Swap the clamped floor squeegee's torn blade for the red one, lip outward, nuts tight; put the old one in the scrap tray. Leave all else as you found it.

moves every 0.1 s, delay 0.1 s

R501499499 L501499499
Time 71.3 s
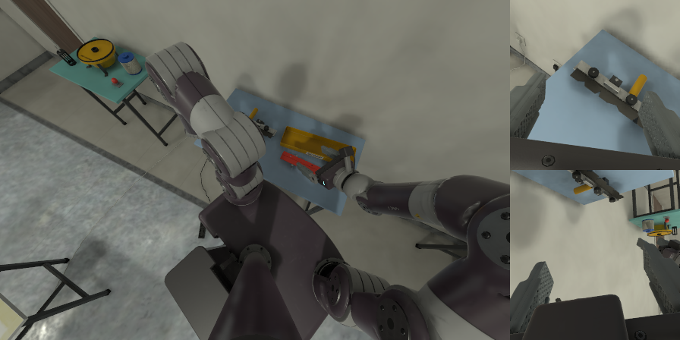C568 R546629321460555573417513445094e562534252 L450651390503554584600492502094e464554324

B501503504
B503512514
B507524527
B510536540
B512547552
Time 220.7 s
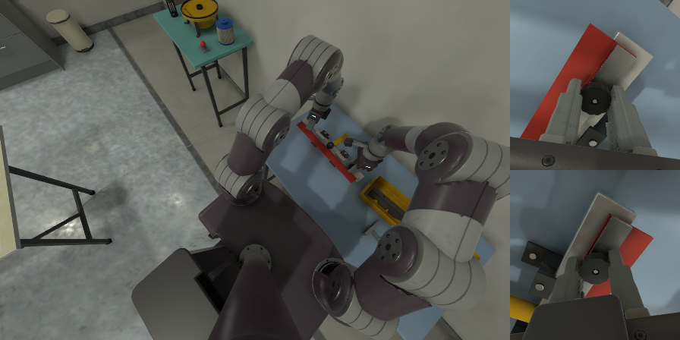C568 R601664327500600500464501407029e579558281 L562665380500600500560501580028e528561341

R498499498499554500500 L500499498500553499500
R498499499499554500500 L500499498500554499500
R499499499500553500500 L500499498500554499500
R499499499500549500500 L500499498500549499500
R499499499500530500500 L500499498500530499500
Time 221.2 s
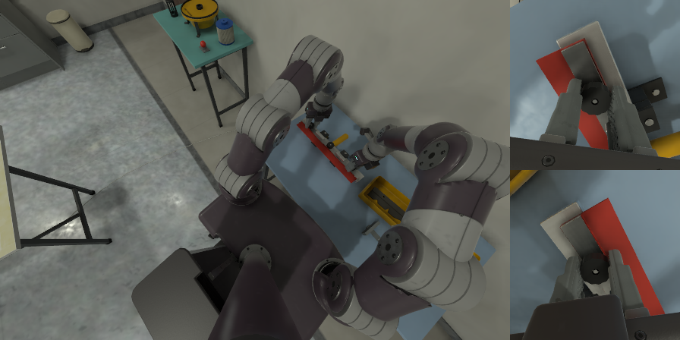C568 R601664326500600500402500481029e579558281 L562665380500600500600500492028e528561341

R499499499500511500500 L500499498500511499500
hold
hold
R499499499500499501510 L500499498500499499510
R499499499500499501508 L500499498500499499509
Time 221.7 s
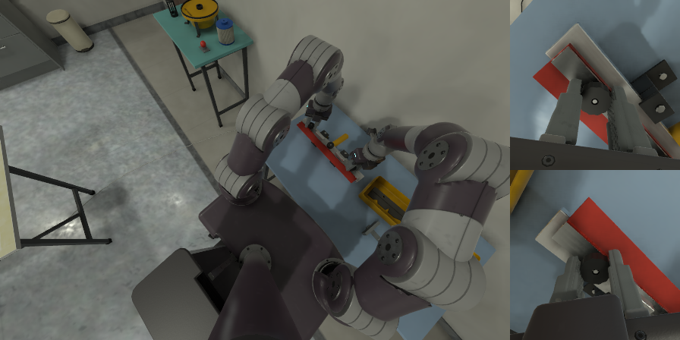C568 R601664326500600500400500499030e579558281 L562665380500600500596500474028e528561341

R499499499500500500500
hold
R500499499500496500500 L499499499500496500500
R500499499500478500500 L499499499500478500500
R500500499500459500500 L500499499500459500500
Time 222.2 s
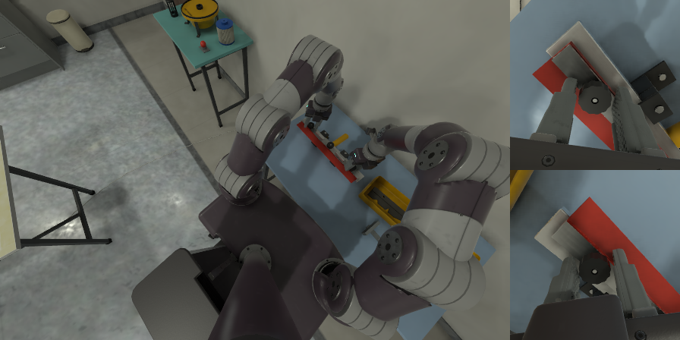C568 R601664327500600500400500492037e579559282 L562665380500600500598500481037e528561341

R500500499500450500500 L500499499500450500500
R500499498501449501500 L500499499500449500500
R499499498501448501500 L500499499500448500500
R499499499500448500500 L500499499500448500500
R500499499500448500500 L499499499500449500500
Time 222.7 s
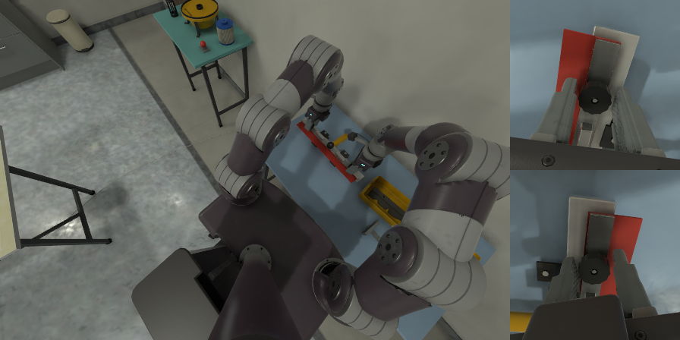C568 R601664326500600500448500415037e579559282 L562665380500600500573500568037e528561341

R500499499500448500500 L499499499500448500500
R500499499500449500500 L500499499500448500500
R499499499500449500500 L500498499500449500500
R499499499500448501500 L500498499500448500500
R500499499500448501500 L499499499500448500500
